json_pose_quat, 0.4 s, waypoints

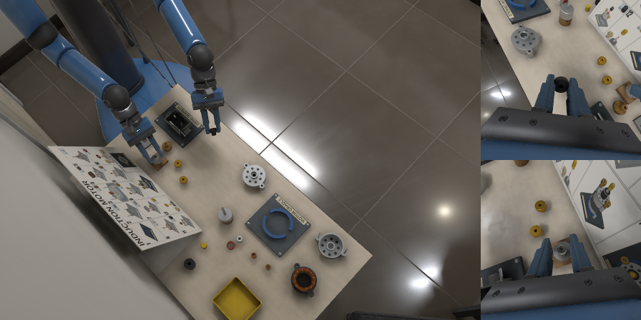R 563 -242 853, 67 -18 -72, -25 -97 0, 31. L 667 -62 909, 54 -47 -69, -66 -75 -1, 23. Base. Camera 1221 -384 2146, -31 22 -92, 74 67 -9
{"right": {"position": [0.563, -0.242, 0.853], "rotation": [0.048, 0.919, -0.119, 0.373], "gripper": 0.031}, "left": {"position": [0.667, -0.062, 0.909], "rotation": [0.136, 0.859, -0.329, 0.368], "gripper": 0.023}, "base": [0.000, 0.000, 0.000]}

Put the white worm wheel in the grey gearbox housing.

{"right": {"position": [0.563, -0.242, 0.851], "rotation": [0.045, 0.918, -0.119, 0.376], "gripper": 0.000}, "left": {"position": [0.667, -0.062, 0.908], "gripper": 0.015}}
